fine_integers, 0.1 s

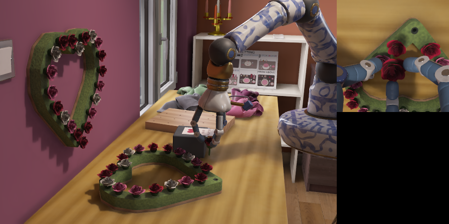R 433 443 140, 10 0 -100, 49 87 4, 31, tips 0 -24 146, 21 12 147, -20 11 146. Base. Camera 300 1563 529, 21 -94 -27, -97 -23 1
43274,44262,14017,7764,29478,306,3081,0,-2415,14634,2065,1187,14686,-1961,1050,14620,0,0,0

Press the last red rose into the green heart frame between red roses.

41006,47899,12383,7753,29502,356,1554,0,-2072,14517,1756,995,14512,-1609,775,14486,2,8,0
